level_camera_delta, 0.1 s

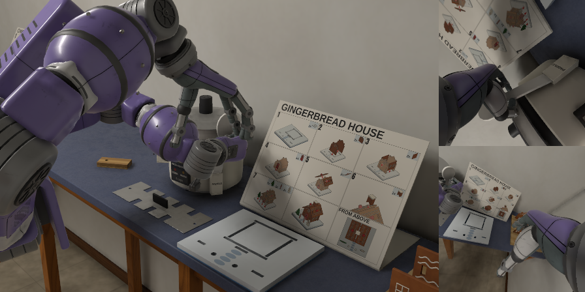R -14 306 809, 0 100 0, 89 0 46, 96, tips 15 -12 123, 21 106 124, 4 106 125, -13 107 122. L 16 509 1298, -24 4 97, -96 -16 -24, 10, tips 17 -29 106, 17 -64 109, 6 -45 63, -10 -43 56. Base. Camera 678, 0 37 93, 100 -1 0

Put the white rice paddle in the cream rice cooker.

R500500500 L492501501500500491490t500496497i501508496m500500500r500500500 B500500500
